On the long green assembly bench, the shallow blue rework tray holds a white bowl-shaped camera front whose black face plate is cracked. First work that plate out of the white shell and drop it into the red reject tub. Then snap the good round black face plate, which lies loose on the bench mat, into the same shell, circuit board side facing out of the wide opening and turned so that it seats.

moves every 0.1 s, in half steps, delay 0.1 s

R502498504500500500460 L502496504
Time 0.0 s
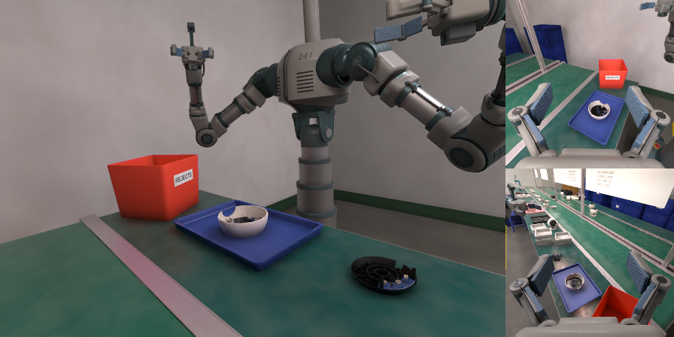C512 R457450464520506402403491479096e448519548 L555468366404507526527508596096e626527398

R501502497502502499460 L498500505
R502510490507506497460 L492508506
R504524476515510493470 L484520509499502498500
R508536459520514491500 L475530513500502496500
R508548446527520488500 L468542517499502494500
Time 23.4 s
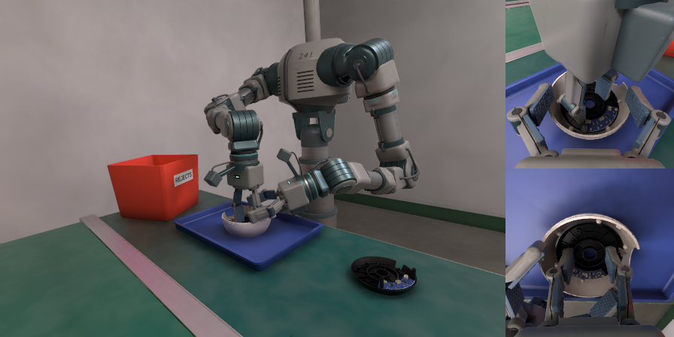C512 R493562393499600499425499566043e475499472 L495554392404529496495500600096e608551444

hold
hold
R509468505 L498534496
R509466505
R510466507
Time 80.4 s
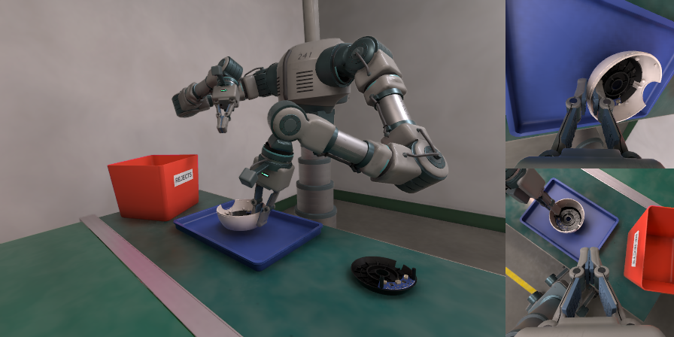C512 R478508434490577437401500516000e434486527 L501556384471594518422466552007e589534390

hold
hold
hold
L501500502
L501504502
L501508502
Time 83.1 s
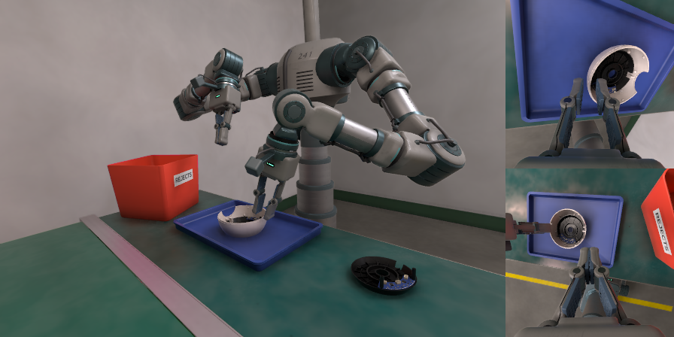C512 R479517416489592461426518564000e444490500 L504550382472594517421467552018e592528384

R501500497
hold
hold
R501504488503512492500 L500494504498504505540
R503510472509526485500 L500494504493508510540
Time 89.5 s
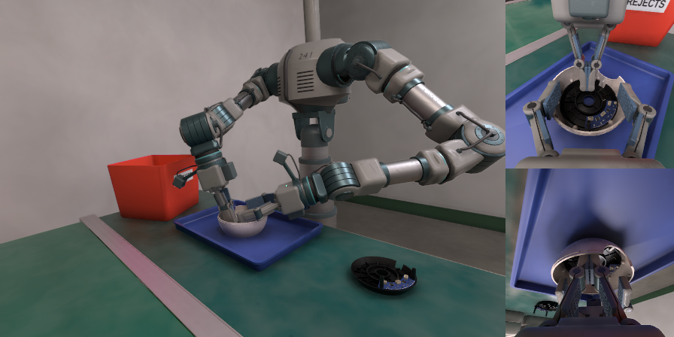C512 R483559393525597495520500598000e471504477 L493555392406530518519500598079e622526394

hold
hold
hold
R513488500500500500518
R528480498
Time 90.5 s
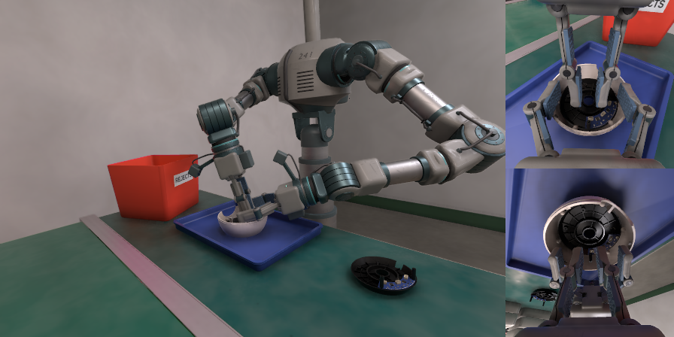C512 R495555392525597495520500598018e474504475 L493555392407530519519500598079e622526394

R514516498
R511514500
R507510501
hold
hold
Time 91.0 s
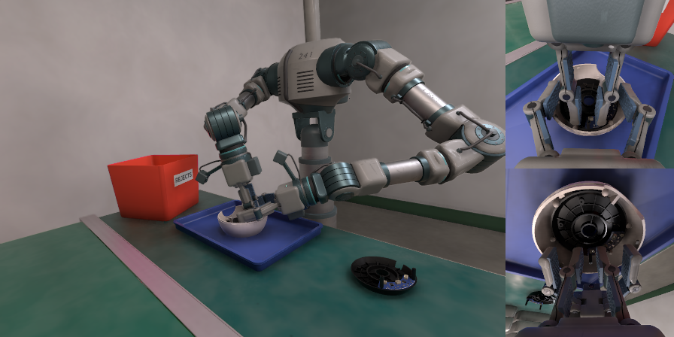C512 R497558391525597495520500598018e476505474 L493555392407530519519500598079e622526394

hold
R499496503500500500482 L502514504
L502518504
L503520503
L503520503498500496500
R498502501
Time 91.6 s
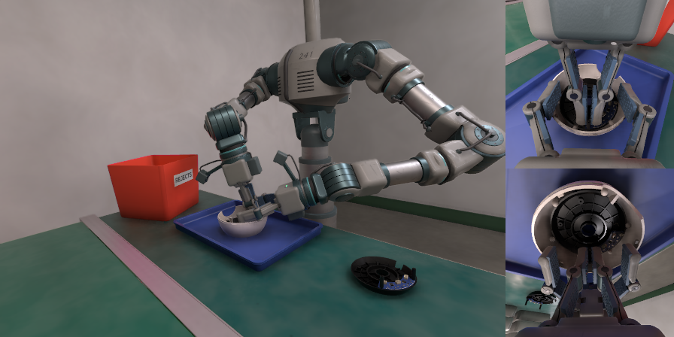C512 R497558392525597495520500598004e476505474 L493555392406530518519500598079e622526394

R498506501
R498510501
R498514501
hold
hold
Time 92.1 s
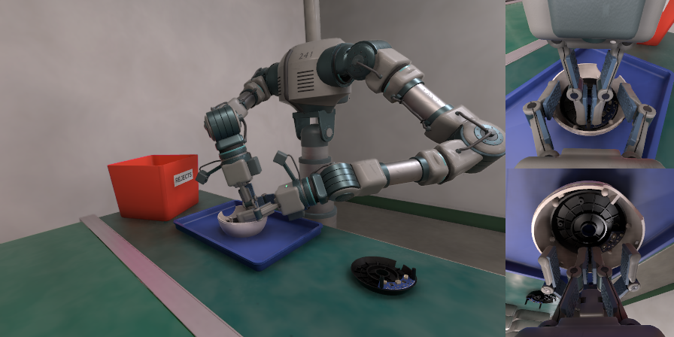C512 R497558392526596494519500598004e476505474 L493555392406530518519500598079e621526394

R498510501 L503522503
R496504502 L503526503
R495500502 L505528502
R492498501
R490496502 L508526503
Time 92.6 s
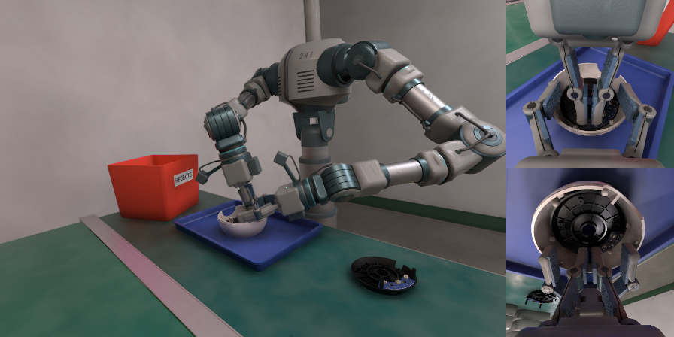C512 R497558392526596494519500598004e476505474 L493555392406530518519500598079e621527394

R487494501
hold
L509526505
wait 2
R490490502 L509530505
R492486501 L507534506
R491482500
R493480499
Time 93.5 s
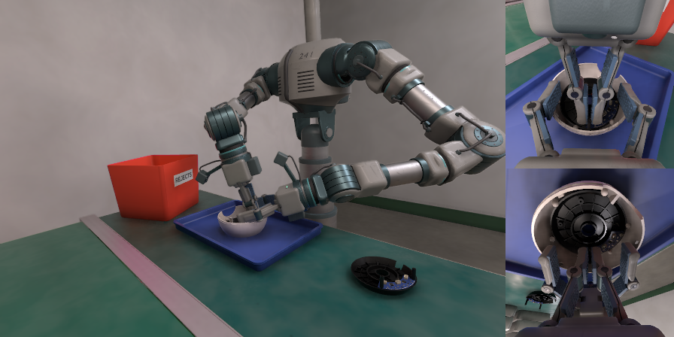C512 R497558392525597495520500598004e476505474 L493555392406529518519500598079e621527394

R492480497
R491478495 L506534508
R492478493 L507534510
R491478491
hold
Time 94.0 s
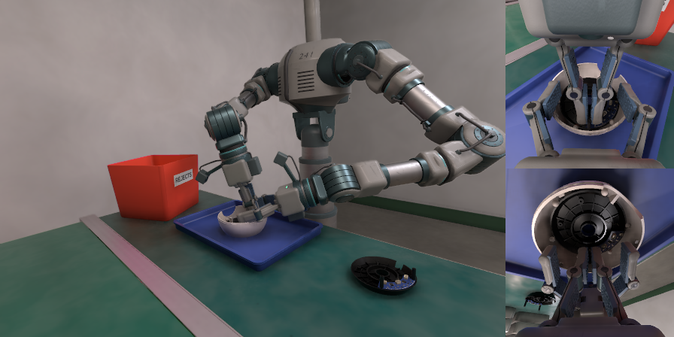C512 R497558391525597496519499598004e477504473 L493555392406530518519501598079e621527394

hold
R491478489 L508534512
R492478486 L508536514
R492478486
R492478486
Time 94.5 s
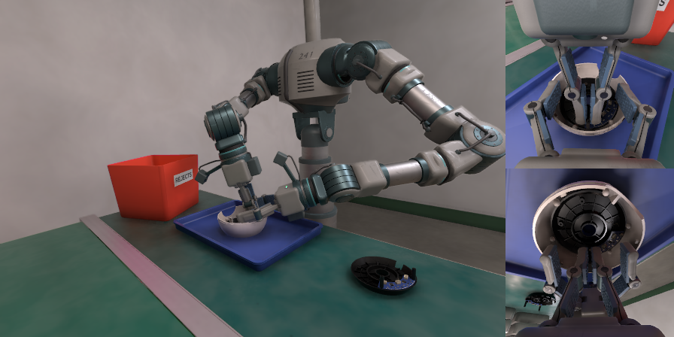C512 R497558391525597497519498598004e477504472 L493555392406530518519501598078e621527394

L508536514
hold
hold
R494482492 L508532512
R497486497 L506530508
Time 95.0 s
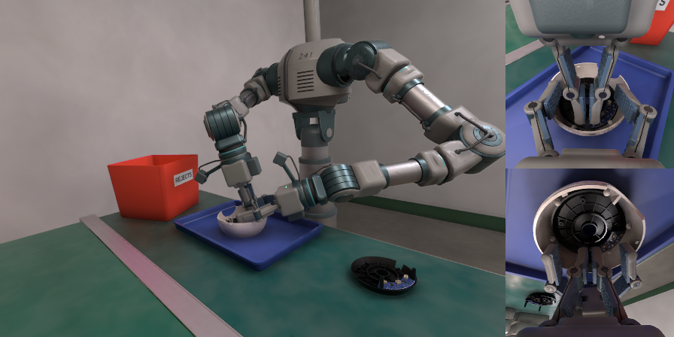C512 R497558391525597497519499598004e477504472 L493556392406530518519501598078e621527394

R498492501 L505524506
R500496504 L504518505
hold
hold
R500496504502500499510 L506510504
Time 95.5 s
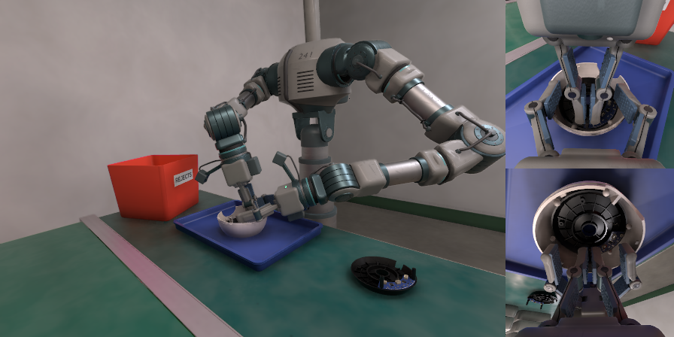C512 R497558391525597494520500598004e476505474 L493555392407531518519500598077e621526394

L506504504
R495492504 L503504503
R491486504
R479484507
R468486508
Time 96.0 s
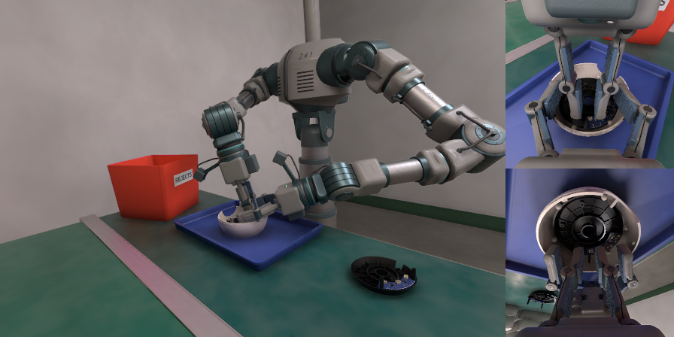C512 R495556392525597495520500598016e474504474 L493555392407531518519500598077e622526393

R458492508
R456500509
R470502507
hold
hold
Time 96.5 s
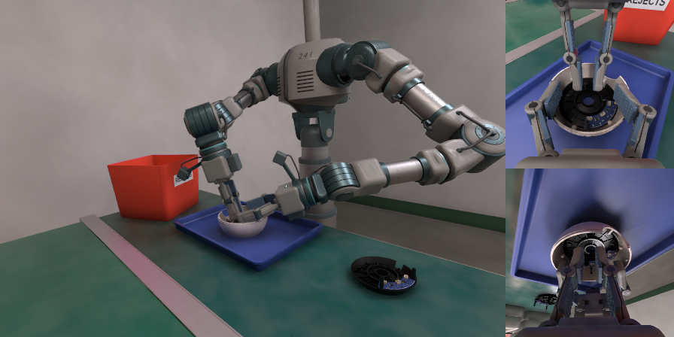C512 R486556393526597495520500598016e471503476 L493555392407531518519500598077e622526393

hold
R489504505498500501484
R481512506
R483518506
R489520505
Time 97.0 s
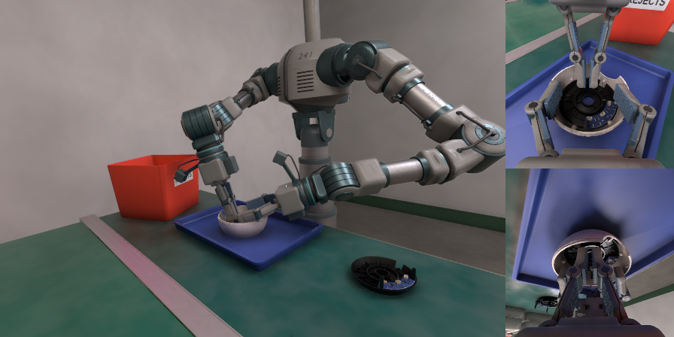C512 R483558393525597495520500598000e470503477 L493555392407531518519500598077e622526393

R495518504
R497512503
hold
hold
R499504503
R499510503
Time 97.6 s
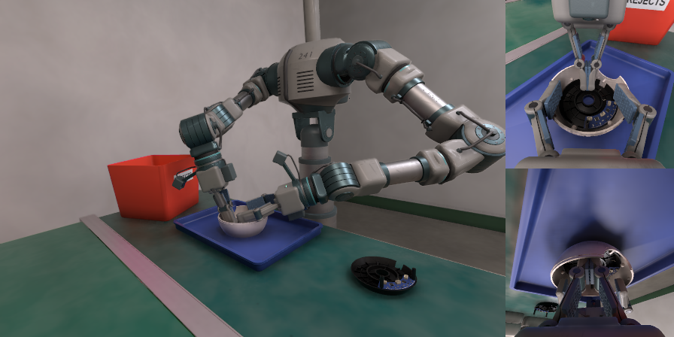C512 R483561394525597495520500598000e471504477 L493555392407531518519500598077e622526393

R499516503
R499522503
R499526503502500499500
R501528502
R501532502
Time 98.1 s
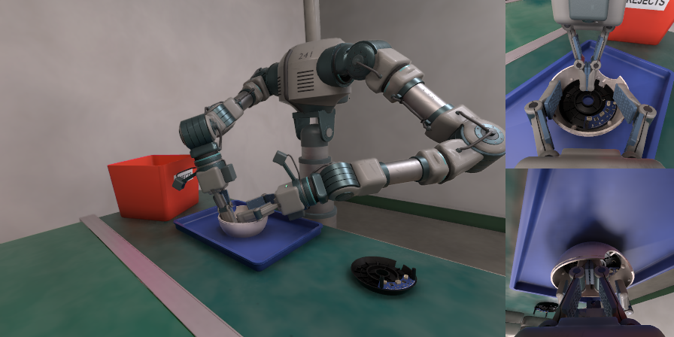C512 R483562394526597494520501598000e472504476 L493555393407531518519500598077e621526393

R501536502
hold
hold
R499526503
R501516502 L501504502
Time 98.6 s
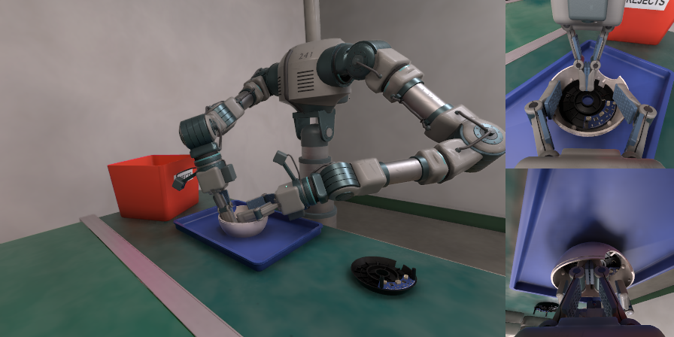C512 R483562394525597494519501598000e472504476 L493555393407531518519500598077e621526394

R501498502 L503498501
R505480502e500500500 L503490501
R513464500e500496500 L503482501
R521460502 L502478505
R514474502 L501482506
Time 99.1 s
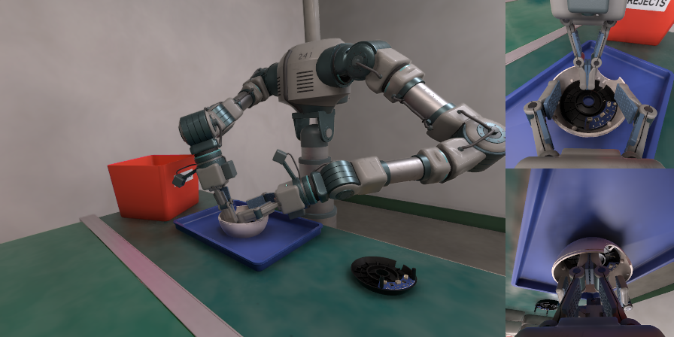C512 R484558393526597495520500598000e471504476 L493553392407531518519500598079e622524392

hold
hold
hold
hold
hold
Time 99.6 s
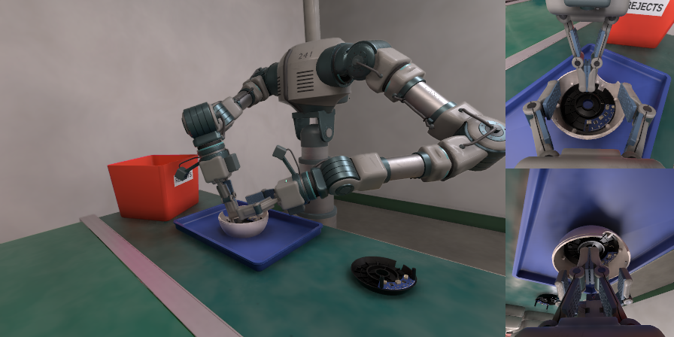C512 R485556393526597495520500598000e471503476 L493552392407531518519500598079e622524392

hold
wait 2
R522492501500500500517 L503496503500500500511
R543488498 L507496501
R547492496 L511496500
R538500496 L513496499
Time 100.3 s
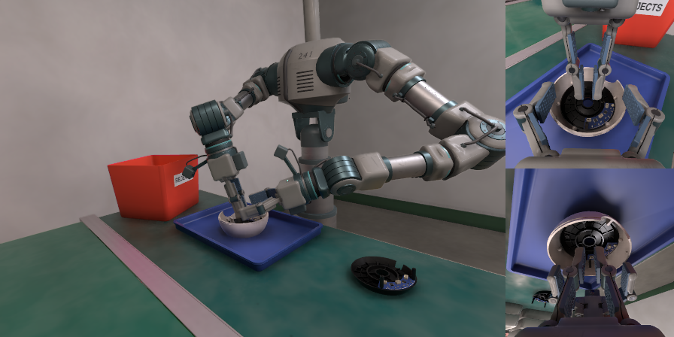C512 R492555392526597495520500598017e473504475 L494552392407531519519500598090e624523392

R527508497 L509500500
R517514499 L505506502
R512516501 L502510504
R507512501 L502512504
R503504503 L502512504
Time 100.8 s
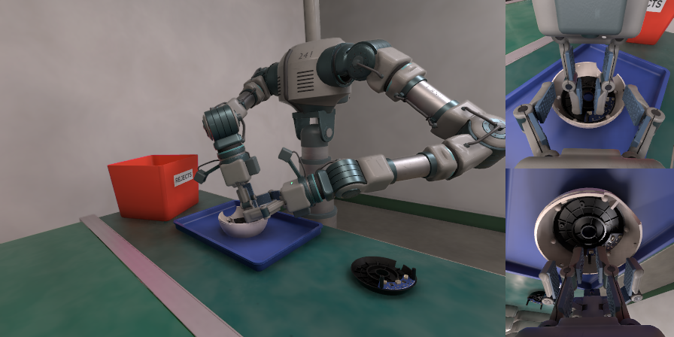C512 R497559391526597495520500598017e476505474 L496554392407531519519500598090e625523393

L502516504
hold
hold
hold
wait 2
R500498500
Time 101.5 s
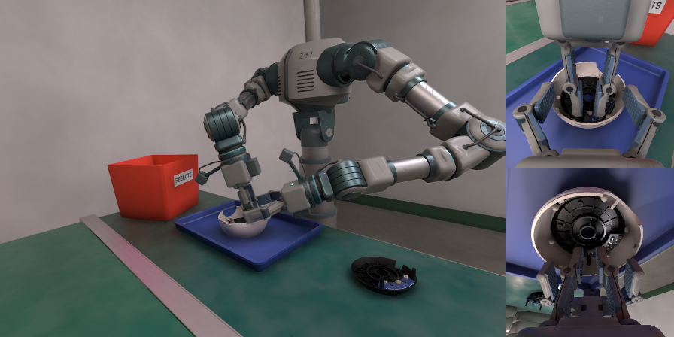C512 R497559391526597495520500598017e476505474 L496554392406530519519499598091e624524394

R499498498
hold
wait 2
R503496501
R504496500
hold
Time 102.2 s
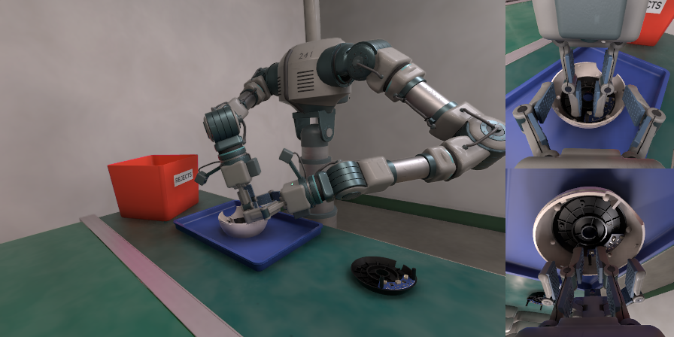C512 R497559391526597495520500598017e477505473 L496554392406530519519499598091e624524394

hold
hold
R500498500500500500483 L502520504
L502524504
L502526504
hold
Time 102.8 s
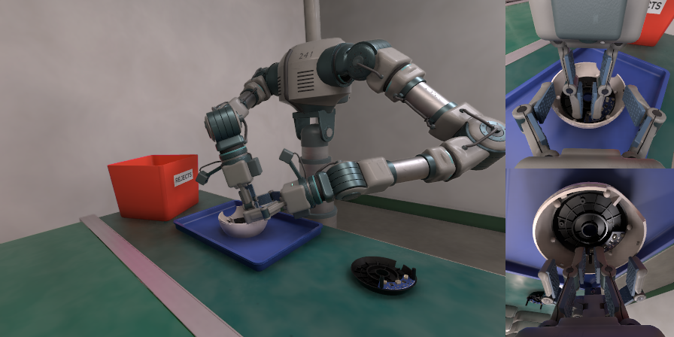C512 R498558391526597495520500598004e477505473 L496554392406529519519499598091e624525394

R496498502
hold
R495496502 L503524503
hold
R495498502
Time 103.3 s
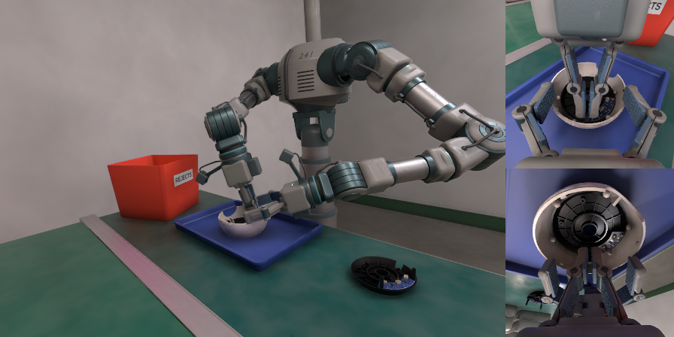C512 R498558391526596495519500598004e477505473 L496554392406529519519499598091e624525394

hold
hold
R492498501499500498500 L503526503
R492496501498500496500 L505528502
R490494502500500496500
R490490502
